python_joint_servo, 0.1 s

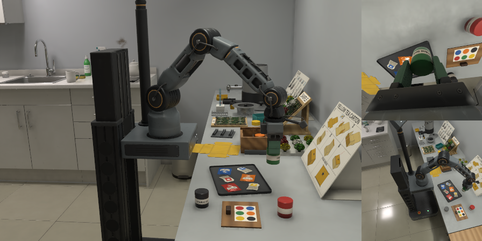R joints 25 36 95 -1 49 -26, 507 -208 166, 0 -1 -100, 3 -100 1, 47. Torso joints 502. Base. Camera 405 -1564 616, -17 95 -25, 99 16 -3
arm.servo_j([0.433, 0.633, 1.651, -0.011, 0.853, -0.454])
arm.gripper.move(0.047)
torso.move(0.502)
base.move(0.000, 0.000, 0.000)

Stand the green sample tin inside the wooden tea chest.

arm.servo_j([0.332, 0.560, 1.781, -0.007, 0.801, -0.357])
arm.gripper.move(0.036)
